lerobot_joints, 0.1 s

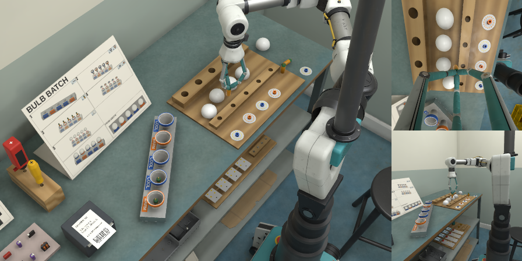R joints 107 58 -99 110 -84 90 84, 467 -216 114, 0 0 -100, -85 52 0, 2, tips 0 -7 199, 6 4 200, -7 4 200. Torso joints 296. Base. Camera -160 900 1488, 35 -50 -79, -82 -57 0
{"j1.pos": 106.8, "j2.pos": 57.7, "j3.pos": -98.6, "j4.pos": 110.1, "j5.pos": -83.6, "j6.pos": 89.7, "j7.pos": 83.5, "grip.pos": 1, "thumb_x.pos": 0.0, "thumb_y.pos": -7.4, "thumb_z.pos": 199.1, "index_x.pos": 6.3, "index_y.pos": 3.7, "index_z.pos": 199.9, "middle_x.pos": -6.6, "middle_y.pos": 3.7, "middle_z.pos": 200.0, "t1.pos": 295.6, "forward.pos": 0.0, "left.pos": 0.0, "turn_left.pos": 0.0}

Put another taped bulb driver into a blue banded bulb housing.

{"j1.pos": 106.7, "j2.pos": 48.0, "j3.pos": -98.0, "j4.pos": 108.2, "j5.pos": -82.1, "j6.pos": 88.9, "j7.pos": 86.6, "grip.pos": 0, "thumb_x.pos": 0.0, "thumb_y.pos": -2.2, "thumb_z.pos": 197.3, "index_x.pos": -1.7, "index_y.pos": -1.2, "index_z.pos": 196.5, "middle_x.pos": 1.2, "middle_y.pos": -0.4, "middle_z.pos": 196.9, "t1.pos": 296.9, "forward.pos": 0.0, "left.pos": -0.1, "turn_left.pos": 0.0}
